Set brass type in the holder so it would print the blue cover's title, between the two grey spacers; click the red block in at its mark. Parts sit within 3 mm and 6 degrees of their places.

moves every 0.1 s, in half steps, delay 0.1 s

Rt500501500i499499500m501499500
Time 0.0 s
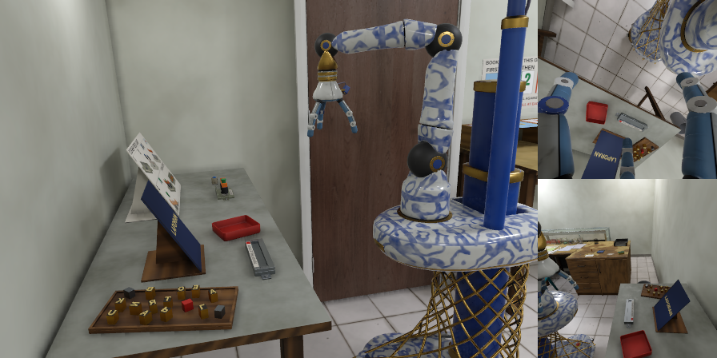C516 R542550573500600500521500402142t500418647i571541647m429541647e621490554

Rt500504500i494497501m506497501
Rt500522506i478487506m522487506
Rt500534507i477487505m523487505
Rt500534505i477487503m523487503
Rt500538498i477487500m523487500
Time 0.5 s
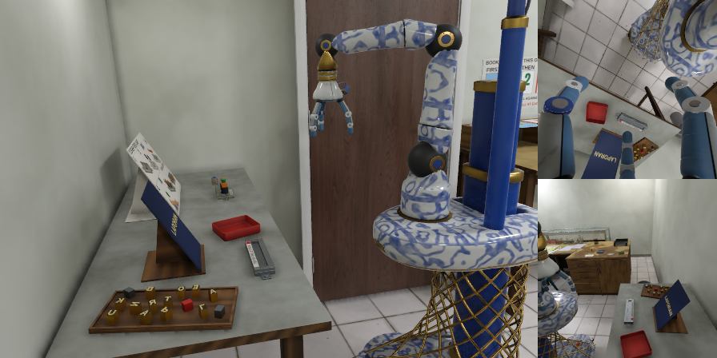C516 R542550573500600500521500402109t500438652i554531651m446531651e621490554

Rt500540491i479488499m521488499
Rt500539485i483490497m517490497
Rt500536478i488493496m512493496
Rt500531474i492495496m508495496
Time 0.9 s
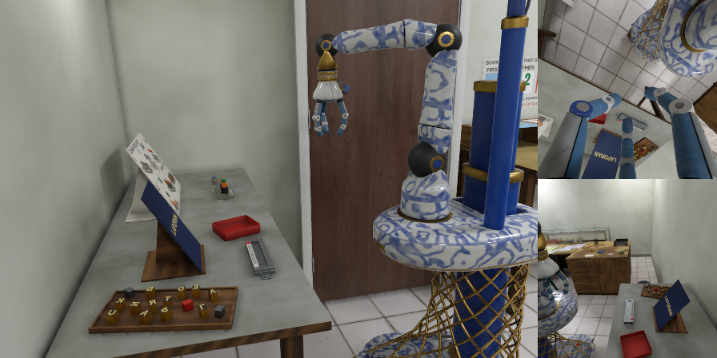C516 R542550572500600500521500402038t500487645i529517651m471517651e621490554

Rt500525475
Rt500519478
Rt500512484
Rt500506488
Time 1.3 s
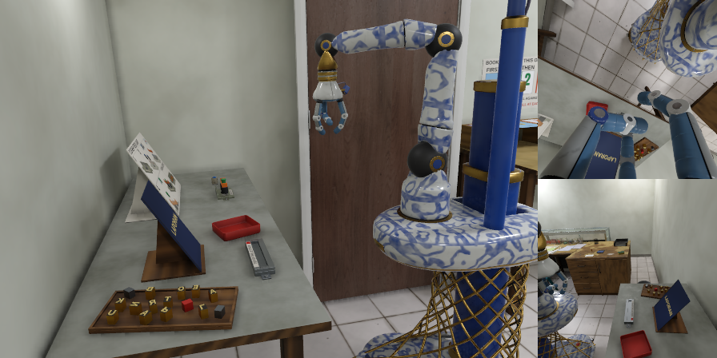C516 R542550572500600500521500402033t500523615i522512647m478512647e621490554

R500496500t500502493
R500486500t500500495e500486500
R500470500t500499496e500468500
R500456500t500499497e500456500
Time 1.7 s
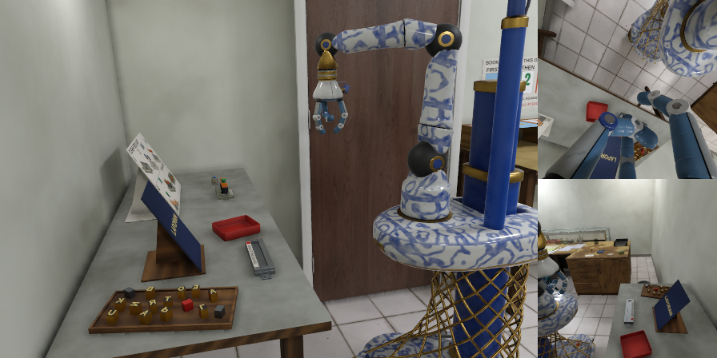C516 R542549572500600500521500402036t500529603i522512647m478512647e621489554

R500448500e500454500
R500444500e500456500
R500450500e500456500
R500456500e500456500
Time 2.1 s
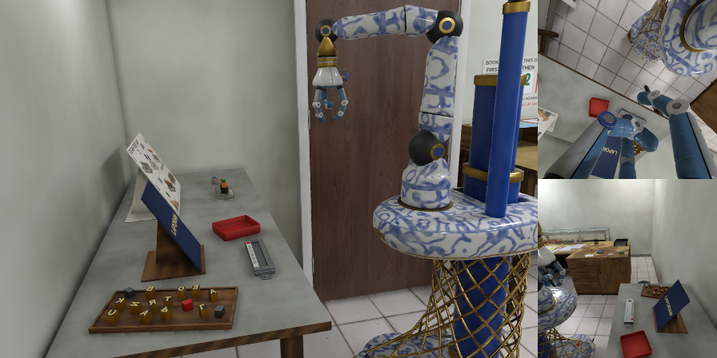C516 R542538572499600500521500402036t500528600i522512647m478512647e621480554

R500458500t500500501e500456500
R500458500e500456500
R500456500t500501502e500456500
R500456500e500456500
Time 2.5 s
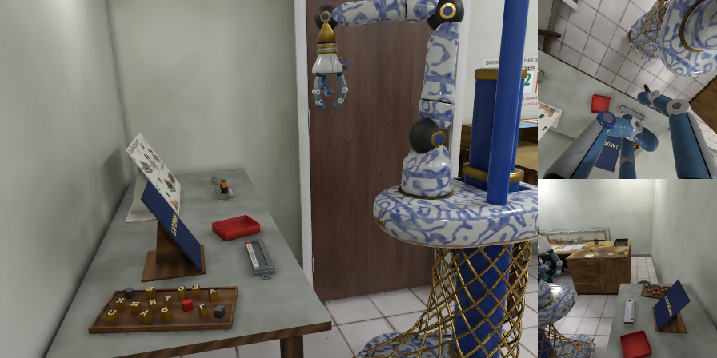C516 R542529572499600500521500402036t500528600i522512647m478512647e621471554

R500456500e500456500
R500460500t500500501e500456500
R500470500e500456500
R500484500e500472500
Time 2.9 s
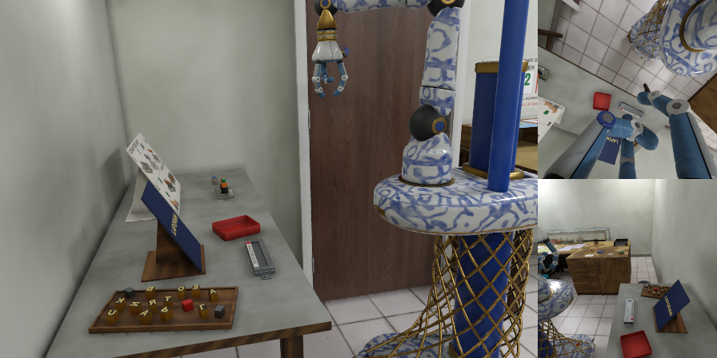C516 R542520572500600500521500402036t500529602i522512647m478512647e621462554

hold
hold
hold
hold
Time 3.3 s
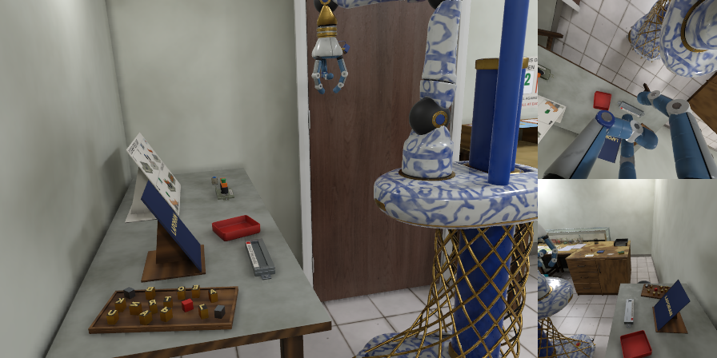C516 R542518572500600500521500402036t500528603i522512647m478512647e621458554

hold
B503503500
B508509500
B516518500
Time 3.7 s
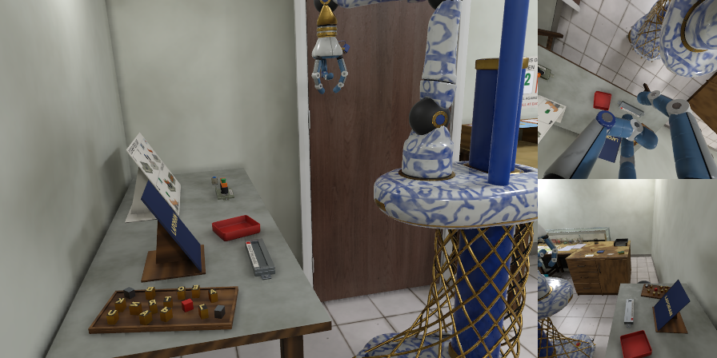C516 R542518572499600500521500402036t500528603i522512647m478512647e621458554

B524527500
B531534500
B536540500
B541545499
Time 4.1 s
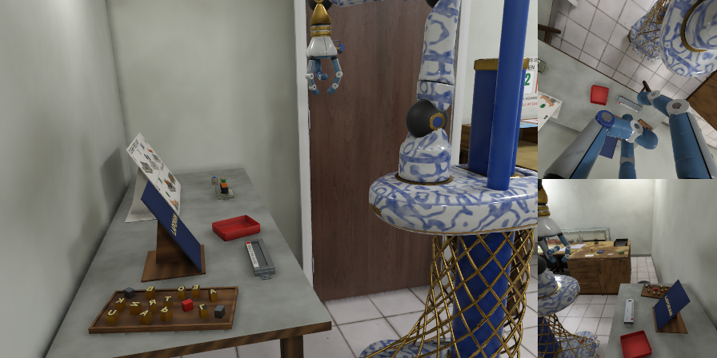C516 R535518560499600500521500402036t500528603i522512647m478512647e614458542

B544549499
B546551500
B546552500
B545550500
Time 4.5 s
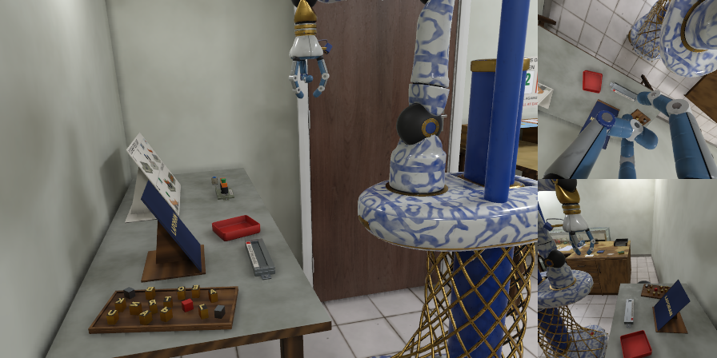C516 R521518537500600500521500402036t500528603i522512647m478512647e600458519

B542546500
B538541500
B532535499
B526529499
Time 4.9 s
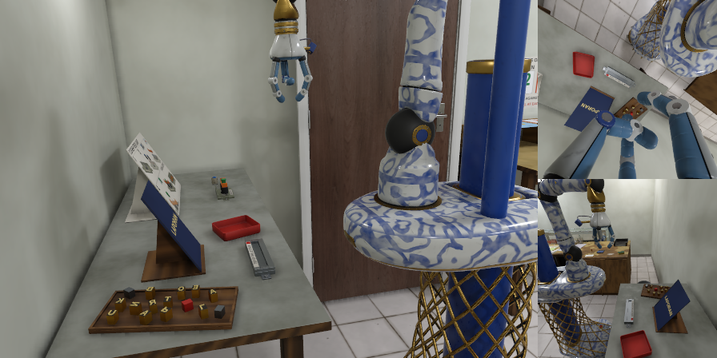C516 R508518515500600500521500402036t500528603i522512647m478512647e587458496

B518520500
B510511500
hold
hold
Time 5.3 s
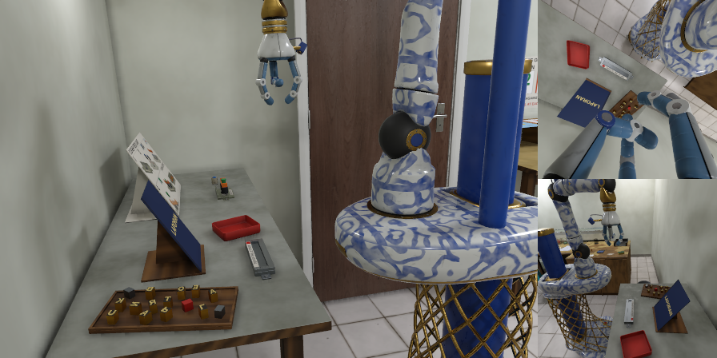C516 R502518504500600500521500402036t500528603i522512647m478512647e581458486

hold
hold
hold
hold
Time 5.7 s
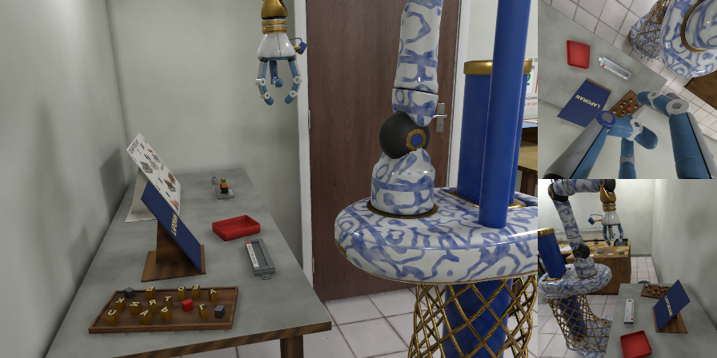C516 R502518504500600500521500402036t500528603i522512647m478512647e581458486

R493504493500498500500
R481508484500496500500
R461516471500492500500
R443526460500488500500
R421538446500480500500
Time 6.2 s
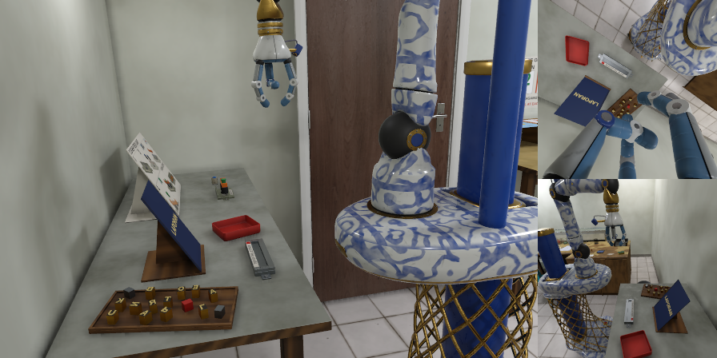C516 R498520501500600500524500403036t500528603i522512647m478512647e578458485

R405548434500472500500
R396556428501466502500
R403560427501462502500
R425572423500460503500
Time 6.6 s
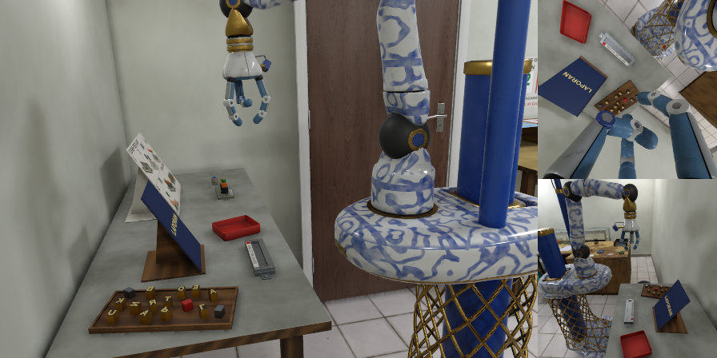C516 R480529489501600500541500409036t500528603i522512647m478512647e559458480

R450588425498458501500
R475602429498456501500
R493614434500456503500
R503618434498456504500
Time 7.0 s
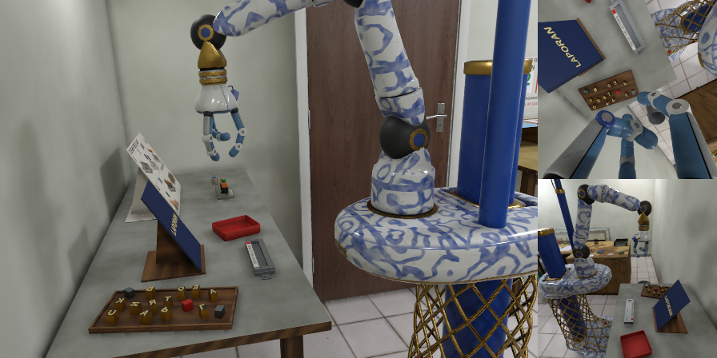C516 R468550472501600500569499428036t500528603i522512647m478512647e543463473

R505620433500456503500
R503620434498458501500
R503620434498462501500
R504620436498464501500
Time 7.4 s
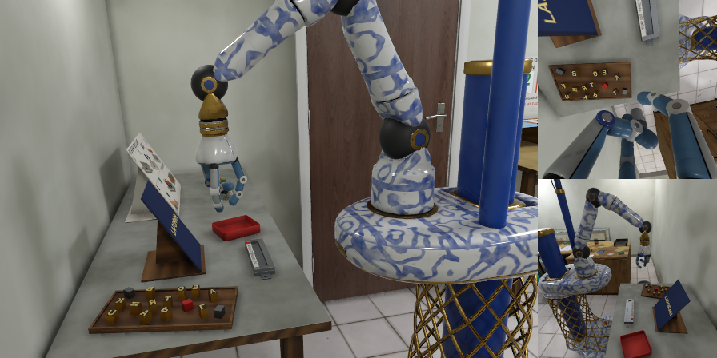C516 R468575458501600500588499452036t500528603i522512647m478512647e533468467

R503616437500468503500e443544457
R503602444500474503500e451544458
R503580459500482503500e461538469
R504556478498490501500e471528483
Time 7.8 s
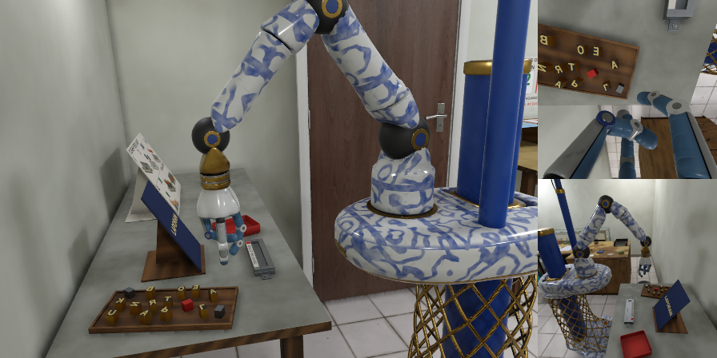C516 R468596447501600501595500469036t500528603i522512647m478512647e524476460

R501536492e482516491
R500518497
R500504500
hold
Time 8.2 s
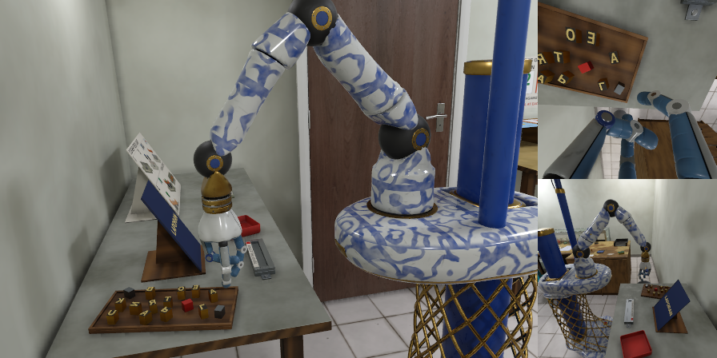C516 R468604444500600500596500473036t500528603i522512647m478512647e519480457

hold
R492516499
R483530497
R478538496500502500500
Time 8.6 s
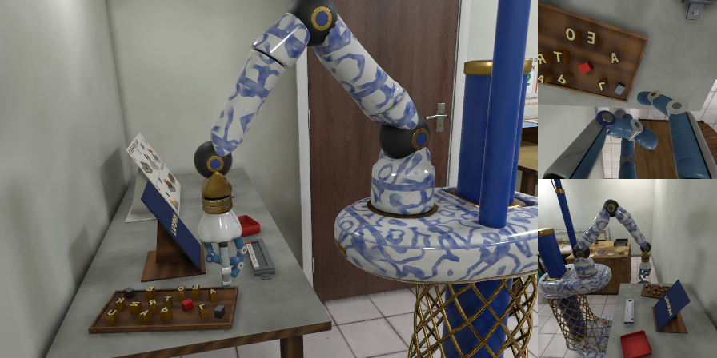C516 R468607444500600500596500473036t500528603i522512647m478512647e517482457

R478538496
R479538498
R482536498500502503500
R486534498
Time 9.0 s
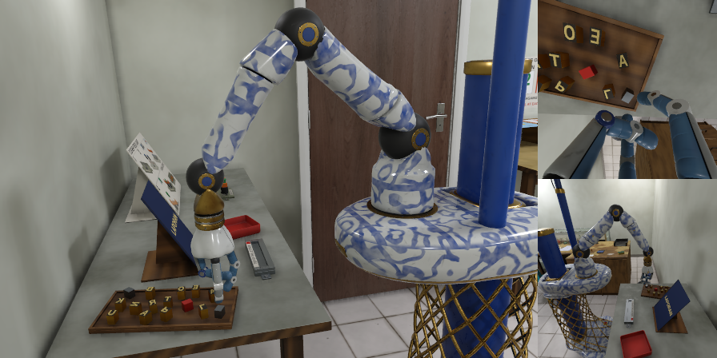C516 R463614443501600500596499472036t500528603i522512647m478512647e512487456

R496532498
R500526500500500500500
R500516500
R500510500
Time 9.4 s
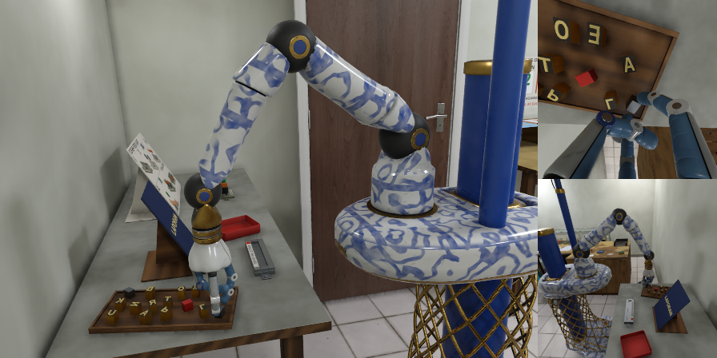C516 R462620443500600500596500471036t500528603i522512647m478512647e508492455

R500506500
hold
hold
hold
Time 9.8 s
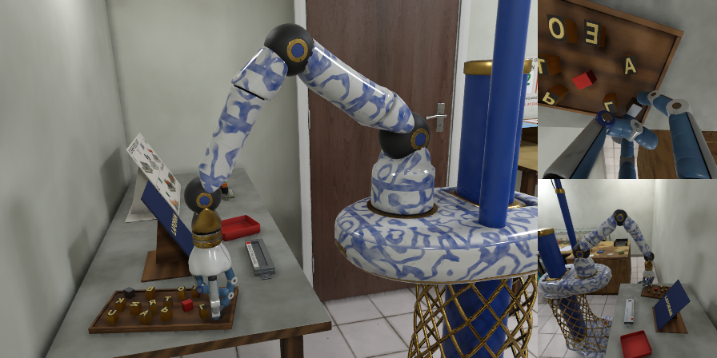C516 R462622443500600500596500471036t500528603i522512647m478512647e508493455

Ri493496500m507496500
hold
hold
hold
Ri495498498m505498498
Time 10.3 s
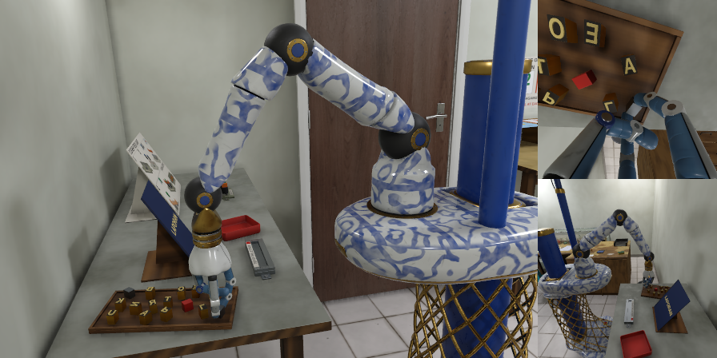C516 R462622443500600500596500471029t500528603i517509648m483509648e508493455

Ri493498497m507498497
Ri491498496m509498496
Ri490498495m510498495
Ri489499495m511498495
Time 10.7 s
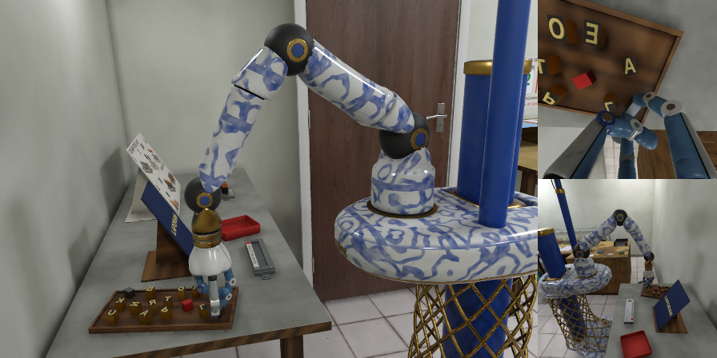C516 R462622443500600500596500471027t500528603i516508647m484508647e508493455

Ri488500495m512499495
hold
hold
R501488502
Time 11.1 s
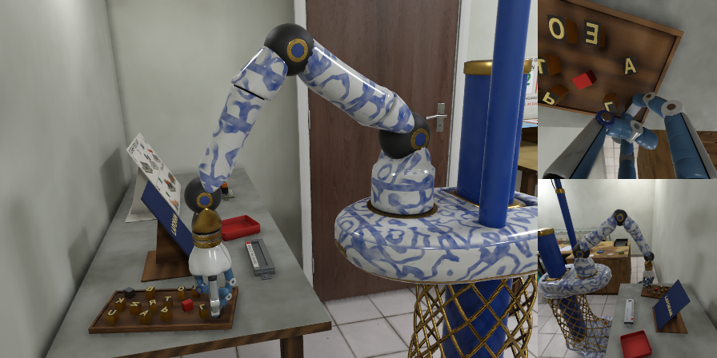C516 R462622443500600500596500471027t500528603i516508646m484508646e508493455

R501476502
R505456511500508500500
R512438524500518500500
R525426553500532500500e549440525
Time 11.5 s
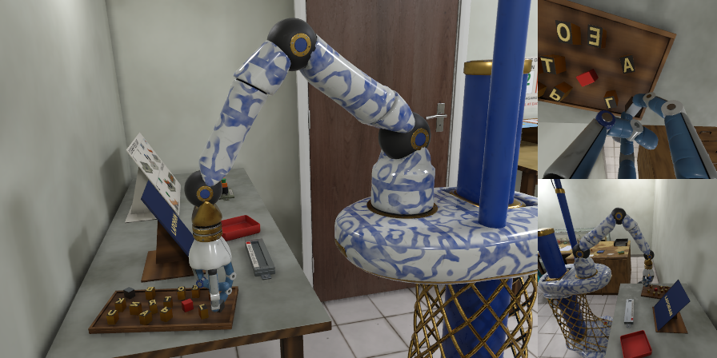C516 R462617443500600500595500470027t500528603i516509646m484508646e510490456

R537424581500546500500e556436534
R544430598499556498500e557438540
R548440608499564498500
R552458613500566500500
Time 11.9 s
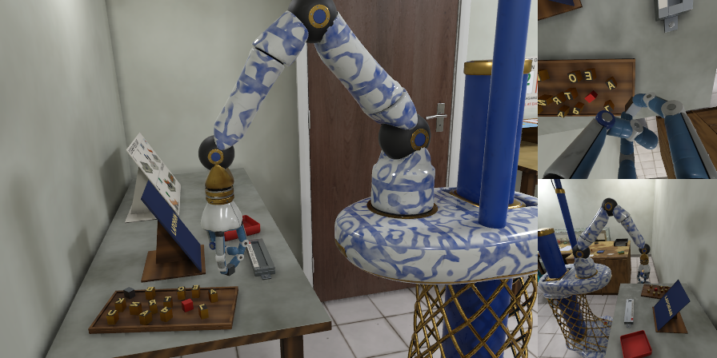C516 R469602458499600499582501443027t500528603i516509646m484508646e521477463

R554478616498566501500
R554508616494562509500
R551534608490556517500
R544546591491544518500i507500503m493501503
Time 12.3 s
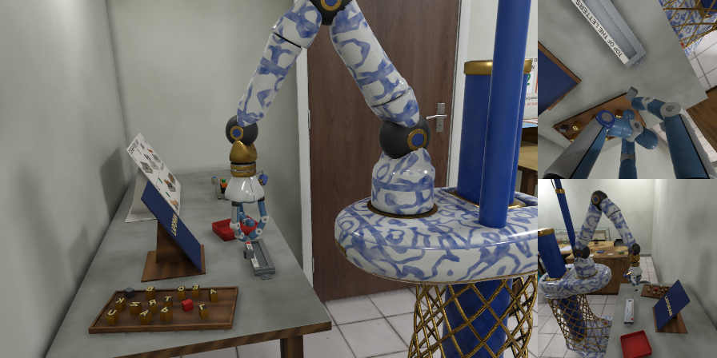C516 R479597482495600497548500412018t500528603i508509643m492508643e529469473

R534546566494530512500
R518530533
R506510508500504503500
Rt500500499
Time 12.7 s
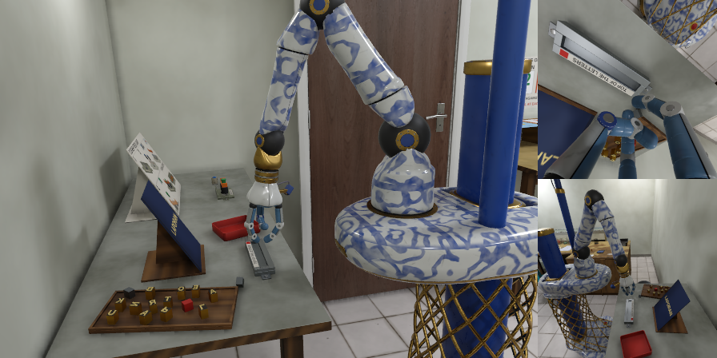C516 R486606496485599494526498404024t500528603i514508646m486509646e528470489

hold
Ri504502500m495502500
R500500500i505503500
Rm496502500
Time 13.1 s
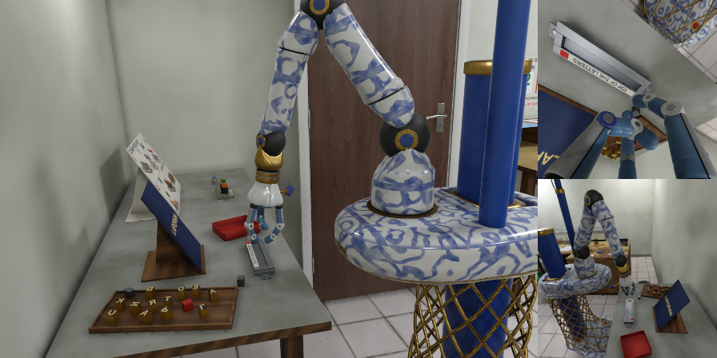C516 R486606496484599495526499403026t500528602i515509646m485509646e528470489

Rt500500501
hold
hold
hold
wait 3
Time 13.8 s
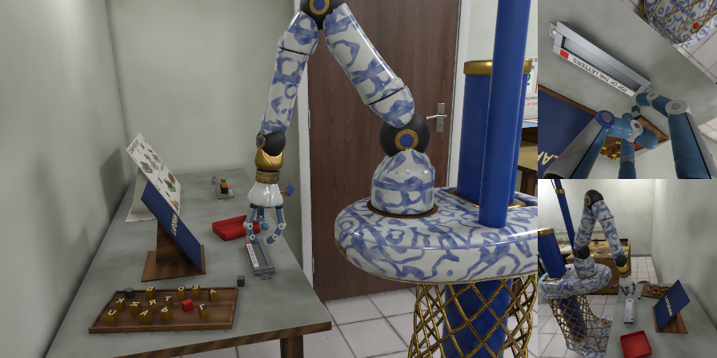C516 R486606496484599495526499403033t500528603i519512646m481511646e528470489

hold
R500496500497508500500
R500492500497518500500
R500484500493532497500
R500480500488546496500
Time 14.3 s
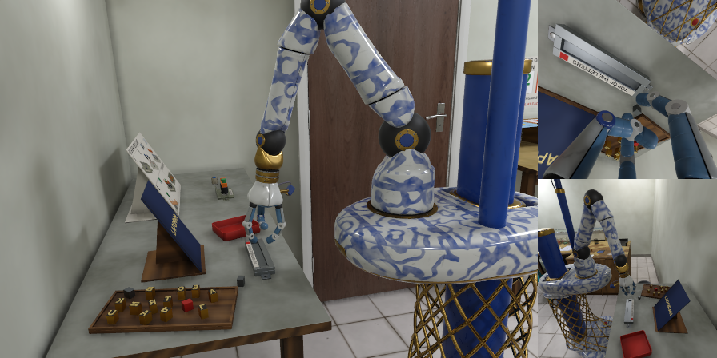C516 R486605496484599494518497402033t500528603i519512646m481511646e529469488

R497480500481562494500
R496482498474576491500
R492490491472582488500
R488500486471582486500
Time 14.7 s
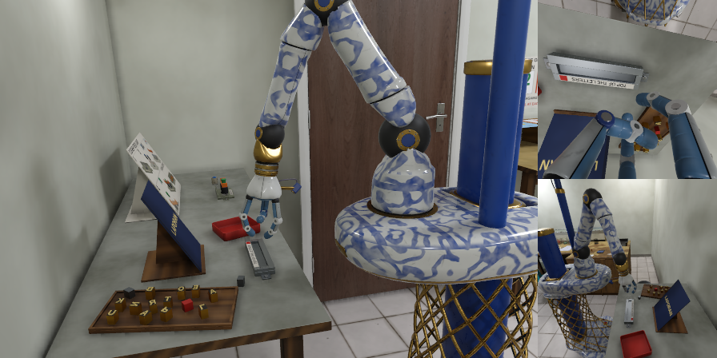C516 R486601495485598488478485404033t500528603i519512646m481511646e531468487

R487506485470580482500
R486508488469580480500
R489508488470578477500e470520502
R489508488468578476500e470522502
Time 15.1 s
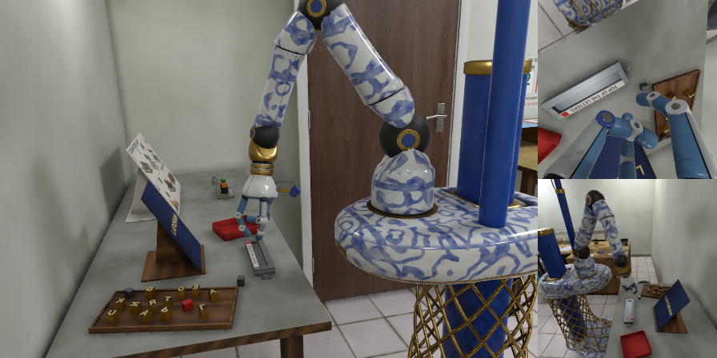C516 R483602492486596475427473437033t500528603i519512646m481511646e527471488

R488508486469576473500
R489508488469576470500
R489508488470574467500
R490510490469574463500
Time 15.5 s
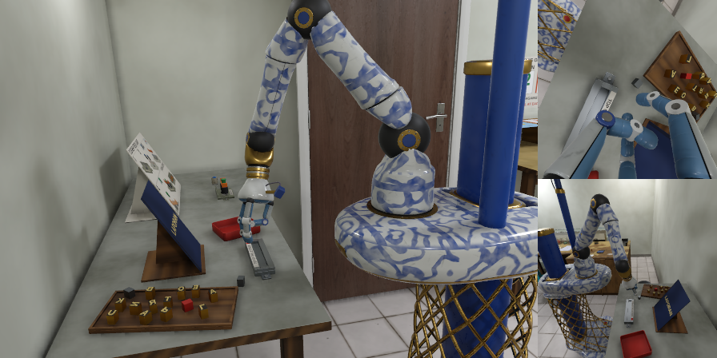C516 R481603489488591461402483491033t500528603i519512646m481511646e520476488

R490510490470572460500
R489510488470572457500
R489512488472572456500
R489512488472570453500
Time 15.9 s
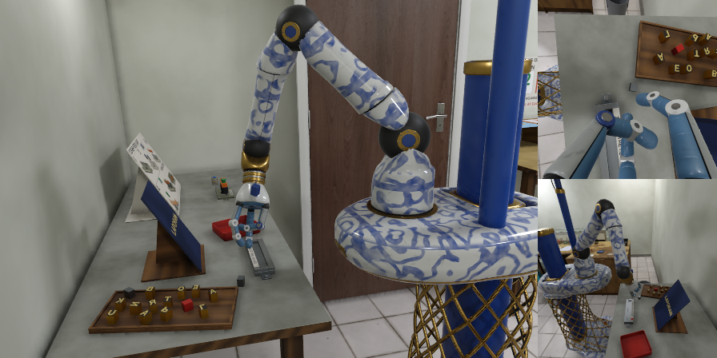C516 R479605486489585448411515542033t500528603i519512646m481511646e514482490

R489514488473568451500
R488514486473566448500
R488516486475564447500
R487518485477562446500e469538497
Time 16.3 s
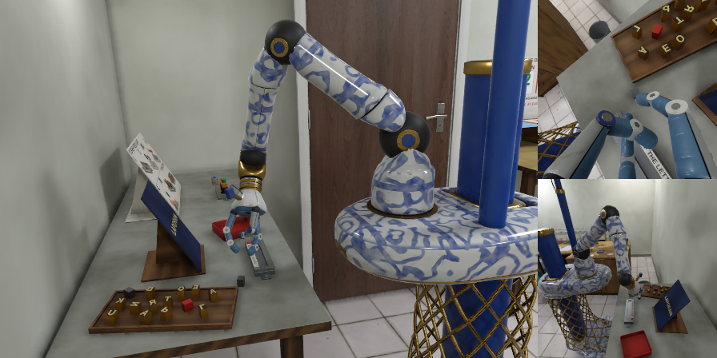C516 R476608483490577437452552571033t500528603i519512646m481511646e507489492

R490518485483554451500
R492518489490542461500
R495518493493526476500
R499516498496514488500
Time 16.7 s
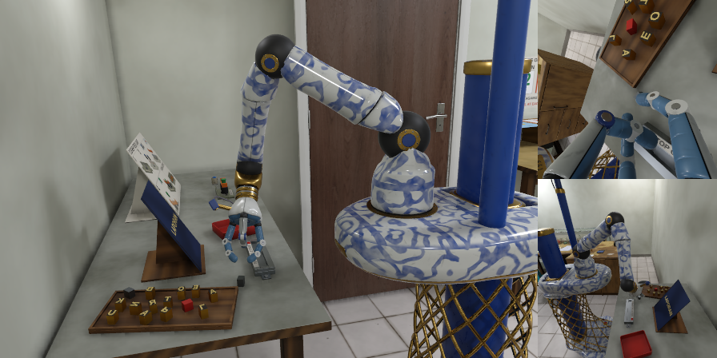C516 R474611480491571431501570572033t500528603i519512646m481511646e502496491

R500510500
hold
hold
hold
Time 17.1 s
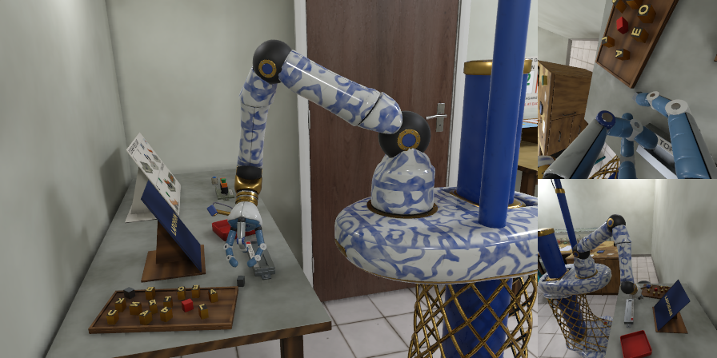C516 R474614480491571430510571570033t500528603i519512646m481511646e501498492

R498508497500498500500
R494514495500496500500
R492518491
R492518491501496502500
R496520491
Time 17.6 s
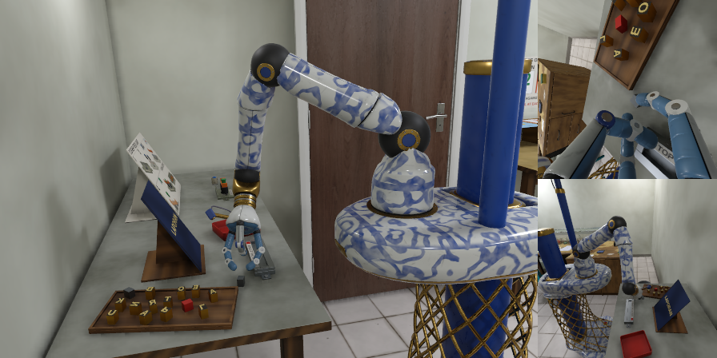C516 R473616479492571430509571570033t500528603i519512646m481511646e499500492

R497520492
R498518494
R499514496
R499510496
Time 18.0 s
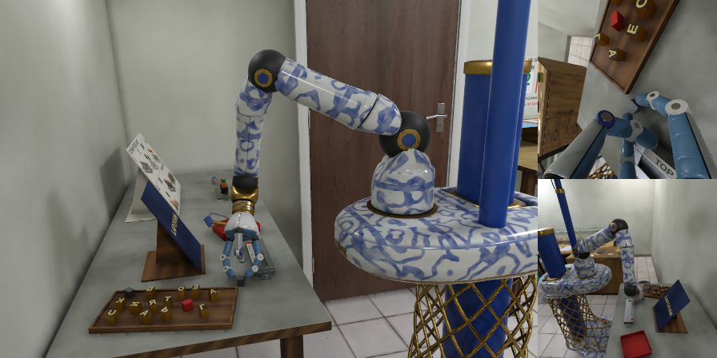C516 R472620477493571430507571570033t500528603i519512646m481511646e498503491

hold
hold
R500500500
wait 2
Ri492495500m508496500
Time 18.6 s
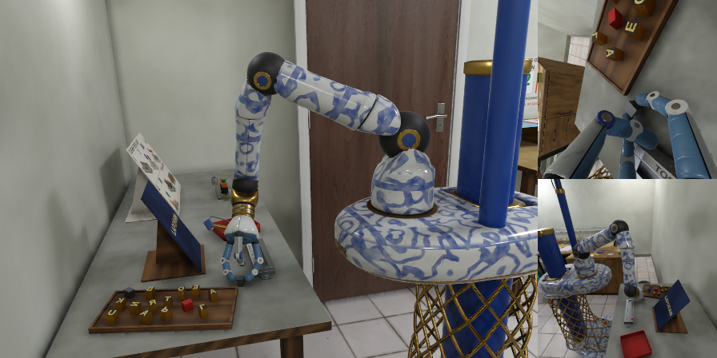C516 R472622476492571430507571570033t500528603i519512646m481511646e497504491

hold
hold
Ri496497500m504497500
Ri494497499m507496499
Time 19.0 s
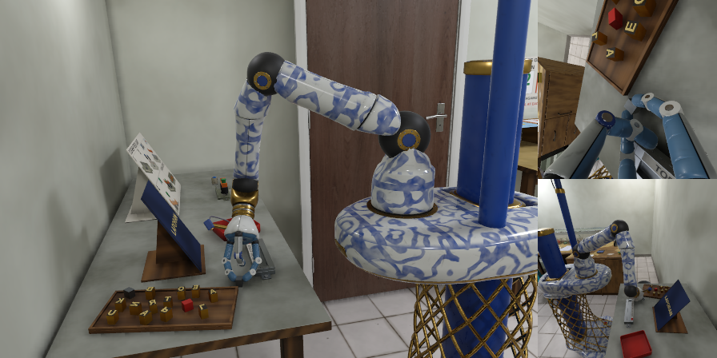C516 R472622476492571430507571570025t500528603i515508647m485508647e497504491

Ri491497498m509496498
Ri489497496m511496496
Ri487498495m513497494
Ri486498493m513499493
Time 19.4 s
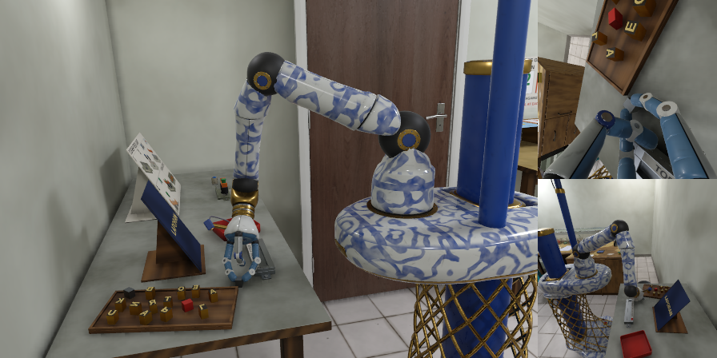C516 R472622476492571430507571570023t500528603i514506648m486506648e497504491

Ri486500493m512501494
hold
hold
R500494500
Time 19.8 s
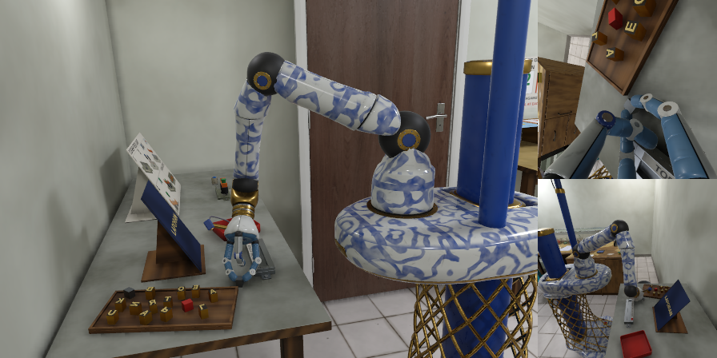C516 R472622476492571430507571570023t500528603i513507647m486507648e497504491

R500486500
R500478500
R502474499
R502470499
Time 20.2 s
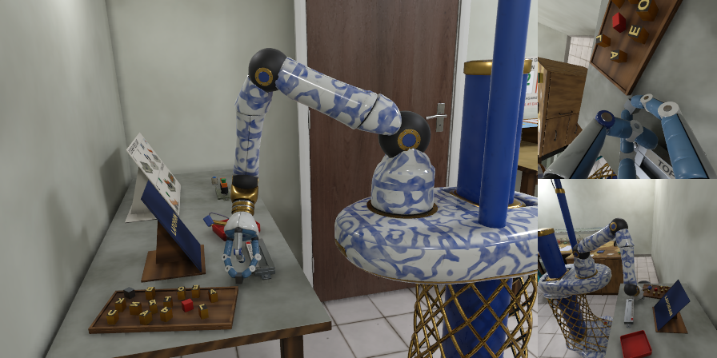C516 R472619476492571430507570571024t500528603i512508647m486507648e498502491

R500468500
R500480500
R500492500
hold
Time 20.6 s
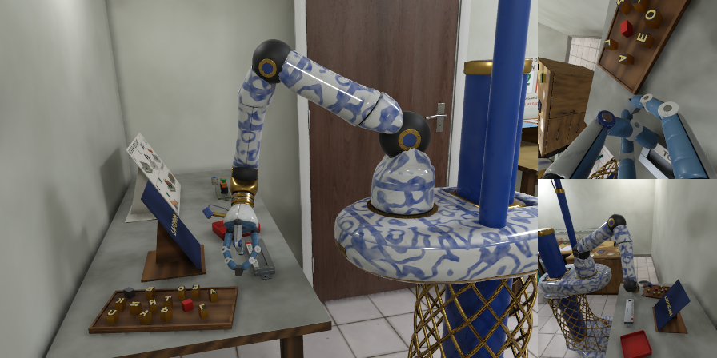C516 R472614476492571430507571571024t500528603i512508647m486507648e500498490

hold
R502494499504498502500
R507490495511496505500
R514492488525494512500
R519498482540490516500
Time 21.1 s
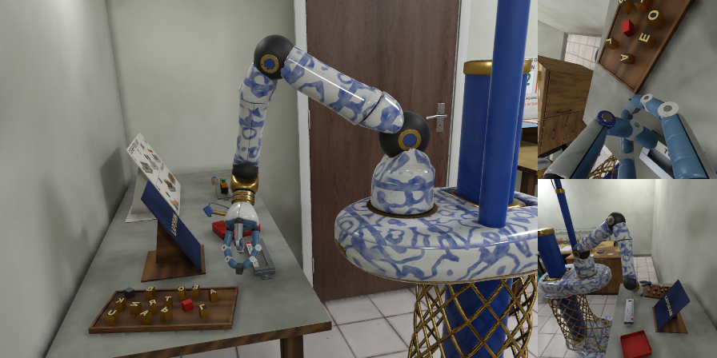C516 R473613476492574434504567574023t500528603i512508647m486507648e502496488

R523502477560488519500e554432406
R522502475574486519500
R523504477583484518500
R521504478582484516500
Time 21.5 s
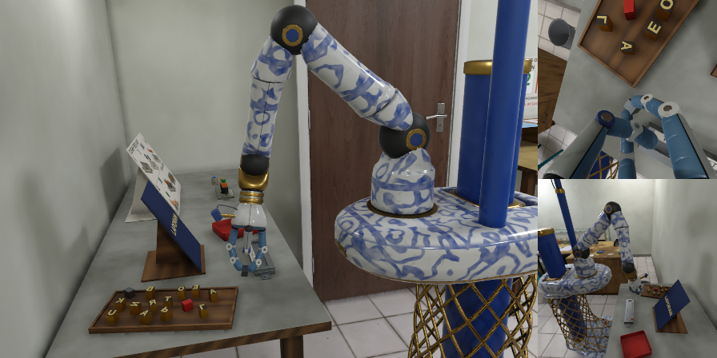C516 R477614472485594470490529595024t500528603i512508647m486508648e512483472

R517504483573488510500
R514506485562490508500
R509508484555490508500e566558322
R509508484555490508500e600602287
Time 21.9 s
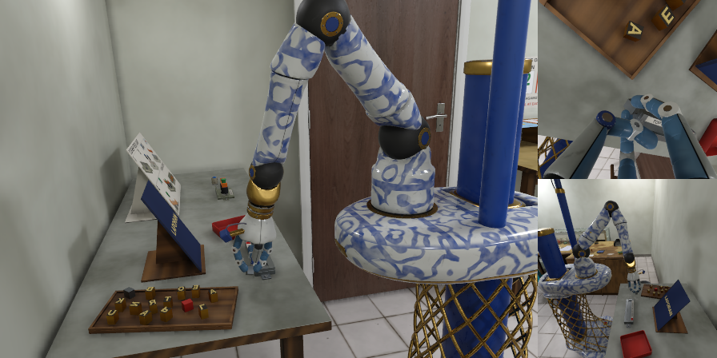C516 R480616470479597514481482597023t500528603i512508647m486508648e523481448

R508508480558490506500e636650279
R510508479561490507500e653678313
R511510480559490505500e649684364
R513514481554490501500e630676414
